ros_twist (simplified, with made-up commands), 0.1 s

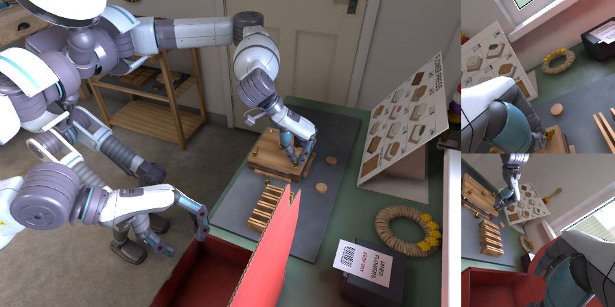R 740 -364 208, 47 0 -88, 57 76 31, 46, tips 22 25 153, 30 92 154, 6 91 154. L 842 69 87, 7 0 -100, -98 -21 -7, 0, tips 22 -49 153, 26 -66 155, 8 -56 79. Base. Camera 1015 -611 740, -38 64 -67, 89 45 -7

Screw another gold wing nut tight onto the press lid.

right_twist: {linear: {x: 0.000, y: 0.000, z: 0.000}, angular: {x: 0.00, y: 0.00, z: 0.00}}
right_gripper: {position: 0.046}
right_thumb: {thumb_x: 0.000, thumb_y: 0.000, thumb_z: 0.000}
right_index: {index_x: 0.000, index_y: 0.000, index_z: 0.000}
right_middle: {middle_x: 0.000, middle_y: 0.000, middle_z: 0.000}
left_twist: {linear: {x: 0.014, y: -0.009, z: -0.001}, angular: {x: 0.02, y: 0.00, z: -0.69}}
left_gripper: {position: 0.000}
left_thumb: {thumb_x: 0.000, thumb_y: 0.000, thumb_z: 0.000}
left_index: {index_x: 0.000, index_y: 0.000, index_z: 0.000}
left_middle: {middle_x: 0.000, middle_y: 0.000, middle_z: 0.000}
cmd_vel: {linear: {x: 0.000, y: 0.000}, angular: {z: 0.00}}
